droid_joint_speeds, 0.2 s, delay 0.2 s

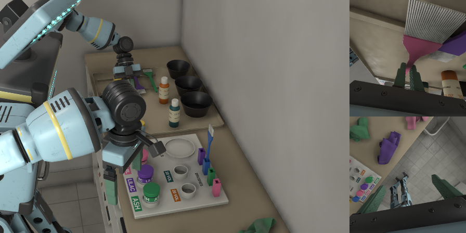R joints 8 120 26 102 -56 102 -132, 341 -438 441, 0 0 -100, -42 -91 0, 110. L joints 70 89 -91 81 138 -61 73, 337 534 39, 16 -57 -80, 97 25 1, 11. Torso joints 500. Base. Camera 370 -1248 1194, 7 81 -58, 100 -6 4

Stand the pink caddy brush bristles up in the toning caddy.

[-0.02, 0.01, 0.00, -0.01, 0.00, -0.01, 0.00, 0.00, 0.18, -0.20, 0.34, 0.53, -0.92, -0.26, 0.78, 0.93, 0.000, 0.000, 0.000, 0.00]
